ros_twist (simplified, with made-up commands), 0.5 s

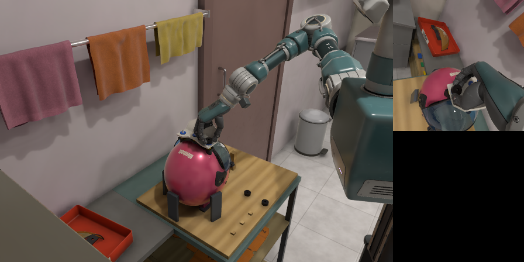R 433 -266 1083, 1 1 -100, 96 29 1, 18, tips 13 31 124, 24 63 125, 6 66 126, -10 43 56, -22 41 51. Base. Camera 330 646 1639, 14 -86 -50, -99 -16 0

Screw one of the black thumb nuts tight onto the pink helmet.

twist: {linear: {x: -0.001, y: 0.001, z: -0.001}, angular: {x: 0.00, y: 0.00, z: -0.34}}
gripper: {position: 0.003}
thumb: {thumb_x: 0.004, thumb_y: 0.007, thumb_z: -0.004}
index: {index_x: 0.000, index_y: -0.003, index_z: -0.002}
middle: {middle_x: -0.002, middle_y: -0.005, middle_z: -0.002}
ring: {ring_x: 0.000, ring_y: 0.000, ring_z: 0.000}
little: {little_x: 0.000, little_y: 0.000, little_z: 0.000}
cmd_vel: {linear: {x: 0.000, y: 0.000}, angular: {z: 0.000}}
